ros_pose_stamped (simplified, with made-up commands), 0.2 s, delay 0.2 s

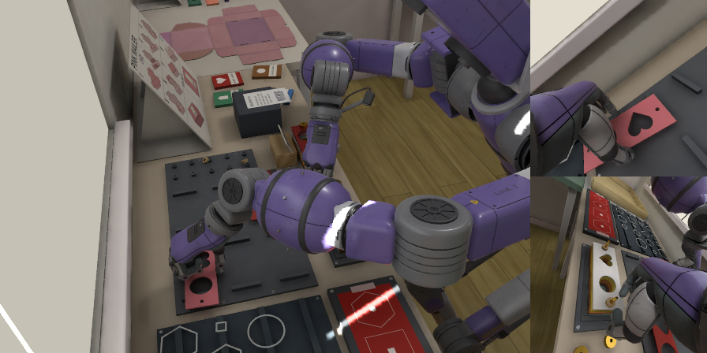R 423 -76 47, 0 0 -100, 48 88 0, 12, tips 17 28 106, 17 66 108, 6 44 74, -10 40 66. L 709 60 19, 0 0 -100, -100 6 0, 37, tips 15 -10 125, 15 -80 125, 6 -44 71, -10 -40 63. Base. Camera 666 669 717, -12 -77 -63, -98 21 -7
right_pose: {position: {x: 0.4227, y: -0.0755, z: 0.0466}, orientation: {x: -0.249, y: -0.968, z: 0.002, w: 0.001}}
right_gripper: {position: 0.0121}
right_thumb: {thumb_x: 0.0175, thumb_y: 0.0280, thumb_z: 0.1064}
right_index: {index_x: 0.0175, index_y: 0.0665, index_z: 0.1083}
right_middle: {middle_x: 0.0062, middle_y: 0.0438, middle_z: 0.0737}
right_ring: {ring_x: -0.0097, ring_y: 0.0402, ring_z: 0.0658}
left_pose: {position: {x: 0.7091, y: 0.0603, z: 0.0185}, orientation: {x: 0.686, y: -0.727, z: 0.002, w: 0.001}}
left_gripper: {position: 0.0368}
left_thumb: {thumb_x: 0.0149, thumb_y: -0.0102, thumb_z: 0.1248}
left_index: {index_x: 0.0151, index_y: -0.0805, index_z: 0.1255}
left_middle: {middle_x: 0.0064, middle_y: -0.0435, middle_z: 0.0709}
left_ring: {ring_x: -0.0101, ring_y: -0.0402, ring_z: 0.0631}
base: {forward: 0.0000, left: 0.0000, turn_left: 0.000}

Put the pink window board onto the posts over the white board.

right_pose: {position: {x: 0.4735, y: -0.1397, z: 0.0771}, orientation: {x: -0.287, y: -0.958, z: 0.008, w: 0.000}}
right_gripper: {position: 0.0118}
right_thumb: {thumb_x: 0.0174, thumb_y: 0.0279, thumb_z: 0.1064}
right_index: {index_x: 0.0175, index_y: 0.0664, index_z: 0.1082}
right_middle: {middle_x: 0.0062, middle_y: 0.0439, middle_z: 0.0739}
right_ring: {ring_x: -0.0097, ring_y: 0.0407, ring_z: 0.0656}
left_pose: {position: {x: 0.6706, y: 0.0514, z: 0.0610}, orientation: {x: 0.618, y: -0.786, z: 0.002, w: 0.001}}
left_gripper: {position: 0.0217}
left_thumb: {thumb_x: 0.0150, thumb_y: -0.0128, thumb_z: 0.1247}
left_index: {index_x: 0.0153, index_y: -0.0768, index_z: 0.1253}
left_middle: {middle_x: 0.0064, middle_y: -0.0435, middle_z: 0.0708}
left_ring: {ring_x: -0.0101, ring_y: -0.0412, ring_z: 0.0619}
base: {forward: 0.0002, left: 0.0000, turn_left: 0.000}
